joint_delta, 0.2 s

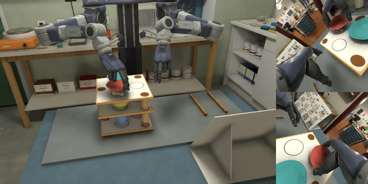R joints 47 84 -84 97 72 -62 21, 542 -137 240, 0 0 -100, 86 50 0, 90, tips 15 -5 124, 23 101 126, 6 100 126, -10 43 56, -22 42 51. L joints 37 76 -83 113 50 -79 54, 467 61 227, 0 0 -100, -94 34 0, 96, tips 15 12 123, 24 -105 124, 6 -106 125, -10 -40 66, -21 -39 59. Torso joints 645. Base. Camera 1367 -183 649, -87 14 -48, 17 98 -3

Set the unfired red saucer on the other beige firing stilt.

R501494496499494504499485t500513502i499492502m501495500r500500500l500500500 L500500500500500500500499t500500500i500500500m500501500r500500500l501500500 B500500500
